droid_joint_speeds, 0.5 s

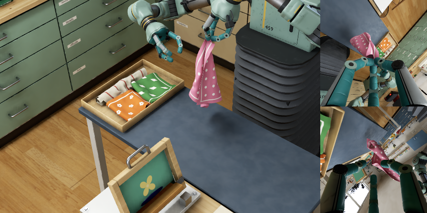R joints 20 59 0 110 -84 89 91, 428 -259 180, 21 91 -35, -15 38 91, 39, tips 0 -27 147, 24 14 147, -24 14 147. L joints 117 15 -72 83 -114 117 19, 498 -23 394, 24 -31 -92, 92 -23 32, 0, tips 0 9 145, 6 -3 142, -5 -4 143. Torso joints 301. Base. Camera 1591 826 1324, -53 -53 -66, -68 73 -5

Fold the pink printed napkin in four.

[0.00, 0.00, 0.00, 0.00, 0.00, 0.00, 0.00, 0.72, 0.000, 0.000, 0.000, 0.000, 0.000, 0.000, 0.000, 0.000, 0.000, 0.03, -0.02, -0.05, -0.03, 0.06, -0.04, -0.39, 1.00, 0.000, 0.000, 0.000, 0.000, 0.000, 0.000, 0.000, 0.000, 0.000, 0.000, 0.000, 0.000, 0.000]
